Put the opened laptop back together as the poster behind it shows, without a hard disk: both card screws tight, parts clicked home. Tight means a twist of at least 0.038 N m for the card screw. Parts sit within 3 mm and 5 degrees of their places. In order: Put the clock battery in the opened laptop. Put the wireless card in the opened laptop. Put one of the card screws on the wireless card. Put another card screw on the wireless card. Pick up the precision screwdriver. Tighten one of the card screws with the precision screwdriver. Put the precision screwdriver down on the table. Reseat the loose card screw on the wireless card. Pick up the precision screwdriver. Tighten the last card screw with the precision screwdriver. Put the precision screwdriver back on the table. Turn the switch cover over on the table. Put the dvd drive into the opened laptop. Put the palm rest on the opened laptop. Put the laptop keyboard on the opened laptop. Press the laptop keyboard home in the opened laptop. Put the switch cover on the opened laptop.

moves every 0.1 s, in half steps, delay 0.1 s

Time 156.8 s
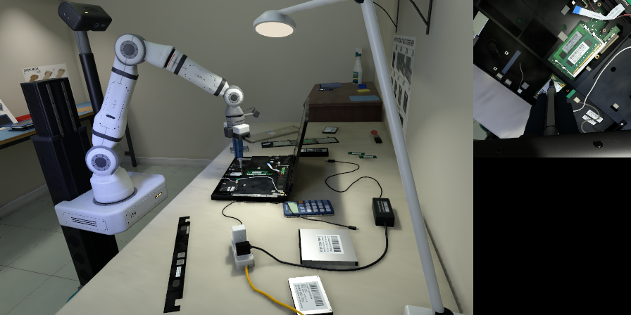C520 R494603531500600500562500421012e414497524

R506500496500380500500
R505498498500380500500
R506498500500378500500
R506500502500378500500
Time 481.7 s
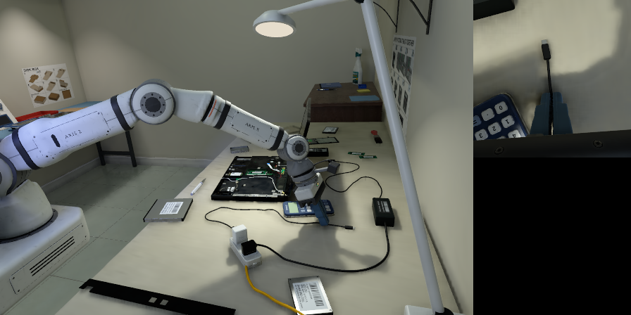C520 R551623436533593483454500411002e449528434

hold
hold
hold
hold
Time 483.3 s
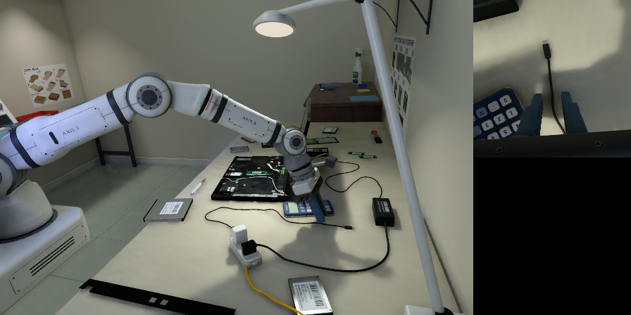C520 R548616438533593483457499410033e446519435

R454454532496464509538
R444462541496450511500
R438470545495442513500
R436474546492438514500
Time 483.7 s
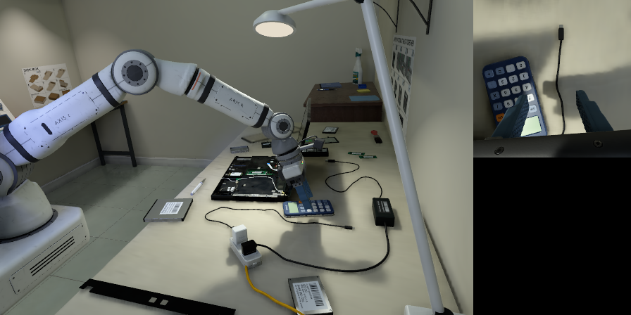C520 R539608444532594489480496402064e441508436

R436480546492438514500
R434486546494440515500
R434488546494440515500
R434488546494438515500
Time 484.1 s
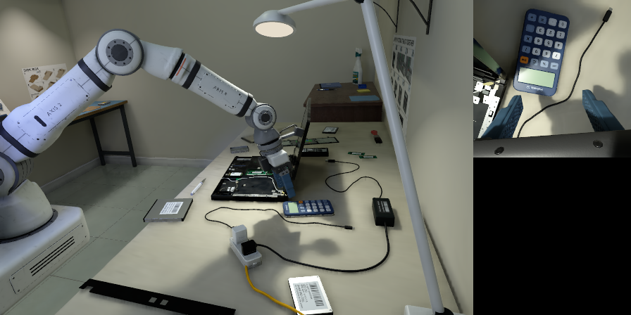C520 R525604454525597497526491404075e434498438

R434490546492438514500
R432492543492440514500
R432494543494440515500
R432494545494440515500
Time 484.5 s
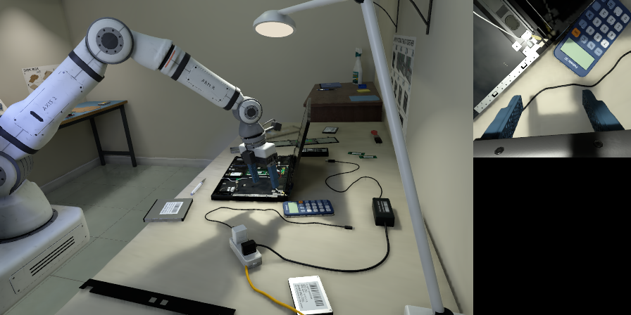C520 R511601463515599502566491426075e428492441

R434496544494440515500
R435498542495444513500
R441498538496454511500
R456498526495468507500
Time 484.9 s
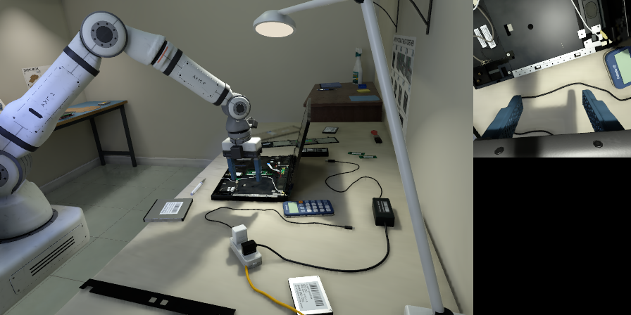C520 R497601473504600502592497461075e423488446

R472500517498482506500
R486500508499492504500
hold
hold
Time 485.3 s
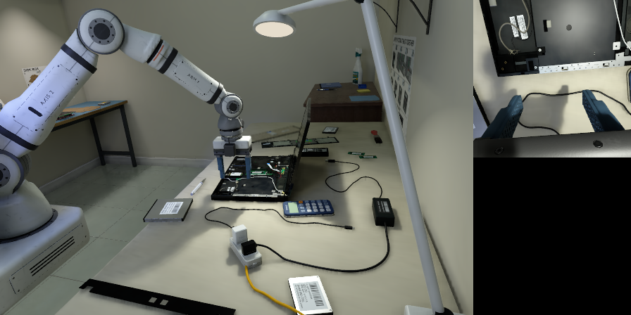C520 R490601477500600500597500477075e421487448

hold
R488500498500504500525
R469498497500508500500
R441496491501514498500
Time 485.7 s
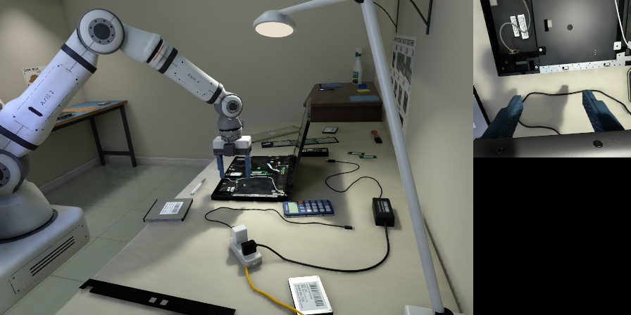C520 R488601477500600500597500475075e420485448

R420496487500520500500
R403494485500524500500
R395494484500526500500
R391494482500526500500
